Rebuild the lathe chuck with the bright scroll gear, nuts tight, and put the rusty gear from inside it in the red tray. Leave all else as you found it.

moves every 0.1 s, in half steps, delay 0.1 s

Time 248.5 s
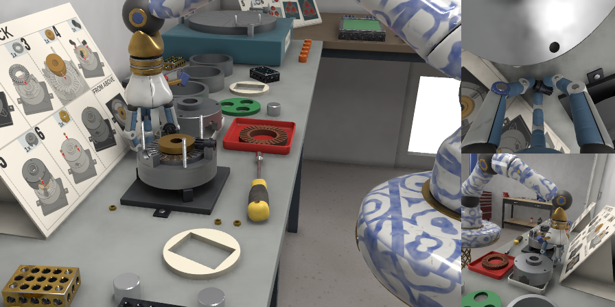C525 R463601477500600501532501405018t500486647i516509647m484509647e537510462

Rt500502499i497498499m502499499
Rt500505497i491495496m508495496
Rt500508495i486492493m513492493
Rt500510494i484491491m516491492
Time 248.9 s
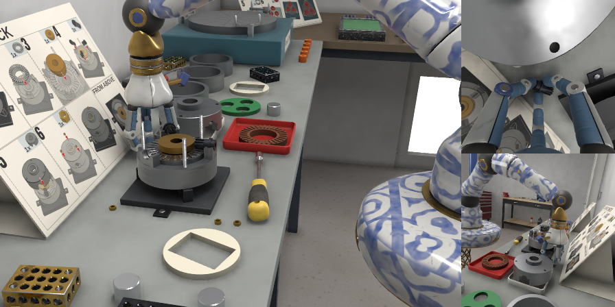C525 R463601477500600501532501405016t500488647i515509647m484509647e537510462

Rm515492492
Ri485492492
hold
hold
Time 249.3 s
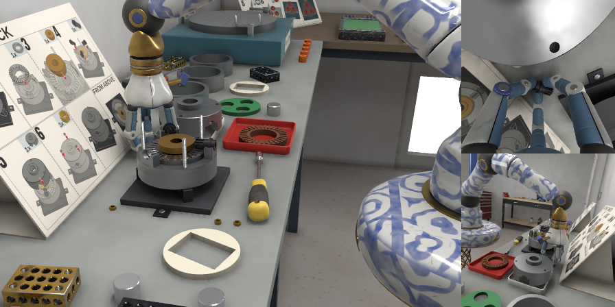C525 R463601477500600501532501405014t500488646i514508647m485508646e537510462

R500490500
R500476500500506500500
R500456500500540500500
R500440500500578498500
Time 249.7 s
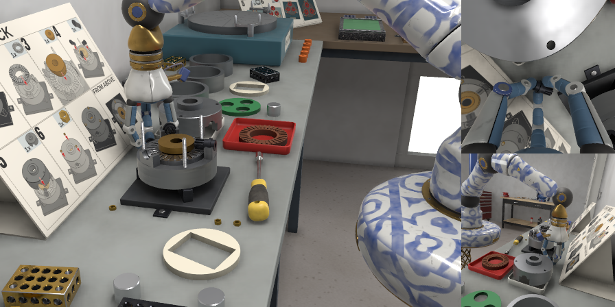C525 R463596477500600501519501402014t500488646i514508647m485508646e538508460

R500430498498594498500
R500430496498598500500
R501436490500600500500
R502442482500600498500
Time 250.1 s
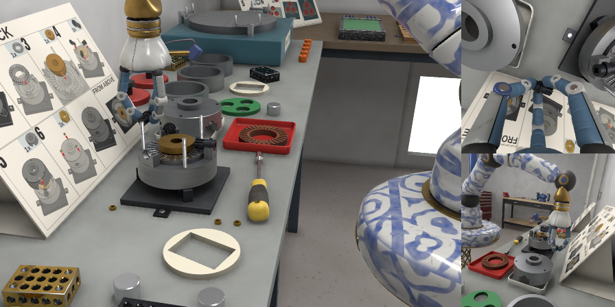C525 R463582476500600501456500410014t500488646i514508647m485508646e539503455

R503450474498598498500
R505456467498598500500
R506462457500600500500e509474469
R507468449498600498500e509474465
